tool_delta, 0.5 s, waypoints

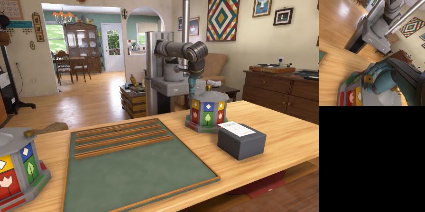R 146 219 831, 1 100 1, 17 -1 99, 20, tips 13 23 104, 20 55 104, 5 56 104. Base. Camera 381, -1 32 95, 100 2 0

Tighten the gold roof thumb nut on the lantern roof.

R500500499501501500483t501515496i499493499m500494499 B500500500
